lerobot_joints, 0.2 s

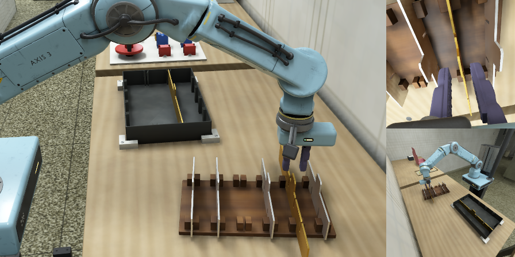R joints 10 55 11 66 -30 71 -99, 709 -51 107, 0 0 -100, 99 -15 -1, 22. Torso joints 537. Base. Camera 418 -812 635, 11 86 -49, 99 -13 1
{"j1.pos": 10.0, "j2.pos": 55.2, "j3.pos": 11.2, "j4.pos": 65.9, "j5.pos": -29.8, "j6.pos": 70.6, "j7.pos": -99.2, "grip.pos": 31, "t1.pos": 537.2, "forward.pos": 0.0, "left.pos": 0.0, "turn_left.pos": 0.0}

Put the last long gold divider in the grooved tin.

{"j1.pos": 10.2, "j2.pos": 55.8, "j3.pos": 11.1, "j4.pos": 65.0, "j5.pos": -30.0, "j6.pos": 71.0, "j7.pos": -99.8, "grip.pos": 31, "t1.pos": 537.3, "forward.pos": 0.0, "left.pos": -0.2, "turn_left.pos": 0.0}
